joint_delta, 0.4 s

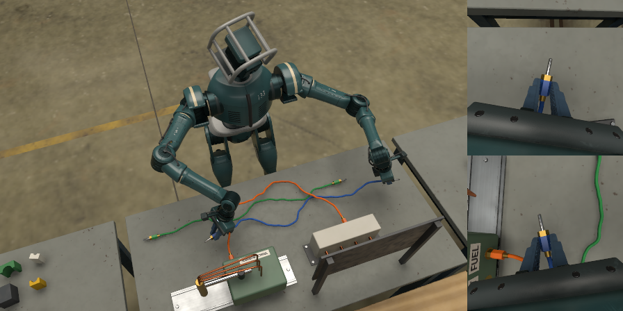R joints 103 36 -115 86 -100 87 -56, 546 -285 949, 13 -41 -90, -96 -28 -1, 19. L joints 67 56 -59 77 -131 98 -92, 541 493 954, 11 41 -91, 97 -26 1, 19. Torso joints 392. Base. Camera 1153 -320 2363, -55 13 -82, 30 95 -5

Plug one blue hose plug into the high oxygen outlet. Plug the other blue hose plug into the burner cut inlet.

R508478513531479462401481 L494455501611500523468481 B500500500
